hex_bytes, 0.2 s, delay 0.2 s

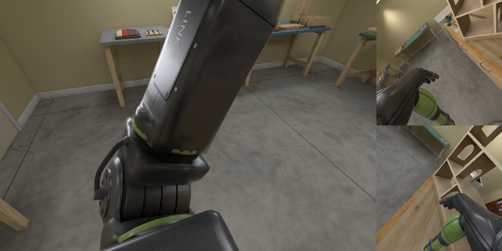R 477 58 -410, 0 100 0, 94 0 34, 96, tips 15 -12 123, 21 106 124, 4 106 125, -13 107 122, -28 104 102. L 329 12 2, 0 100 0, -94 0 -34, 96, tips 15 12 123, 21 -106 124, 4 -106 125, -13 -107 122, -28 -104 102. Base. Head 70 40. Camera 552, 0 64 77, 100 0 0

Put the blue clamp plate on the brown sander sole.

8038048008008008000008008008008008008008008008008008008008008008007FD7FC801800800800000800800800800800800800800800800800800800800800A2B9A07DB800800
